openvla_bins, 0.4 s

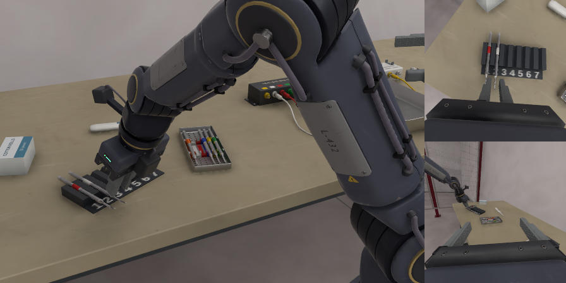R 366 -158 881, -98 1 18, 13 -66 74, 110. L -162 75 811, -38 65 66, 62 -35 70, 16. Camera 1349, 3 -89 -46

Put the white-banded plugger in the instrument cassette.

128 128 128 128 128 128 255 128 139 134 128 128 128 38
